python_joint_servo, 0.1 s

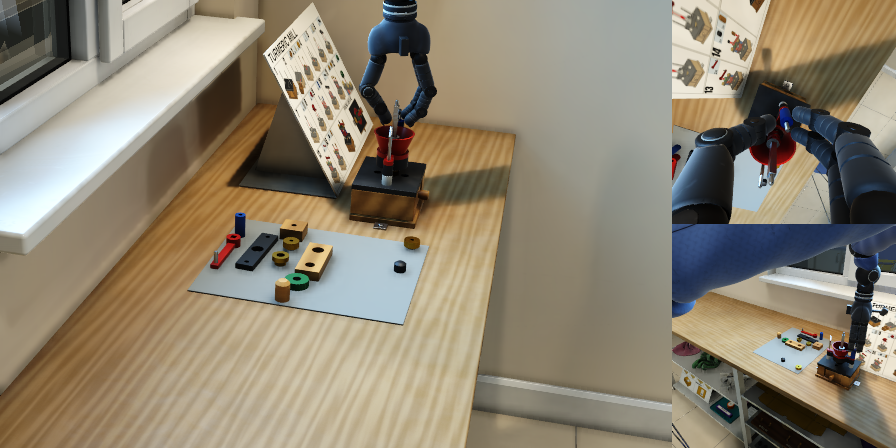R joints 117 40 -129 101 -69 17 -63, 773 -327 170, -5 -3 -100, -88 -48 6, 20, tips 0 -22 177, 15 20 178, -15 21 178. Torso joints 641. Base. Camera 261 1483 814, 29 -86 -42, -94 -35 6
arm.servo_j([2.037, 0.704, -2.251, 1.757, -1.203, 0.298, -1.092])
arm.gripper.move(0.020)
arm.move_thumb(0.000, -0.022, 0.177)
arm.move_index(0.015, 0.020, 0.178)
arm.move_middle(-0.015, 0.021, 0.178)
torso.move(0.641)
base.move(0.000, 0.000, 0.000)

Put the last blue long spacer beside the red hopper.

arm.servo_j([2.053, 0.705, -2.245, 1.760, -1.218, 0.310, -1.094])
